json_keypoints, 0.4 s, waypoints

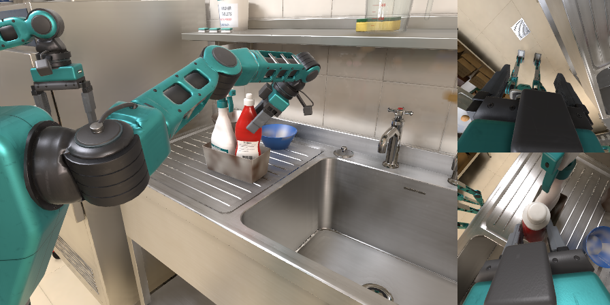R 542 -464 457, 21 63 -75, 98 -12 17, 49. L 410 -15 537, 0 0 -100, 0 -100 0, 94. Camera -338 -377 755, 92 -1 -40, -3 -100 -4
{"right": {"points": [516.9, -539.2, 547.0, 508.4, -459.5, 451.4, 575.5, -467.6, 463.3]}, "left": {"points": [409.9, -14.9, 657.2, 409.8, -71.9, 537.2, 409.7, 42.1, 537.3]}}

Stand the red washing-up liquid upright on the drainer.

{"right": {"points": [509.5, -541.2, 569.6, 512.2, -461.3, 475.2, 569.3, -473.1, 485.5]}, "left": {"points": [409.4, -14.5, 657.3, 409.3, -71.5, 537.3, 409.2, 42.5, 537.3]}}
